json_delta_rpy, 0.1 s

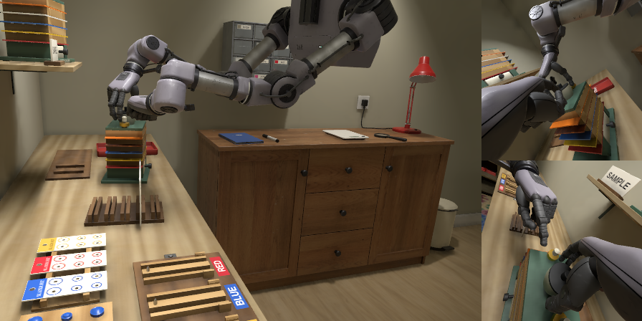R 660 -183 206, -1 0 -100, 75 66 0, 72, tips 15 4 124, 25 92 126, 5 90 125, -11 40 66, -27 38 60. L 641 -58 190, 11 -53 -84, -17 82 -54, 0, tips 32 -78 94, 26 -110 121, 5 -40 64, -11 -38 59, -27 -36 54. Base. Camera 918 1069 396, -47 -85 -26, -88 47 5

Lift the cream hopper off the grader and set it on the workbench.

{"right": {"grip": 0.66, "thumb": {"thumb_x": 0.1, "thumb_y": 2.5, "thumb_z": 0.0}, "middle": {"middle_x": 0.0, "middle_y": -2.0, "middle_z": 0.0}}}
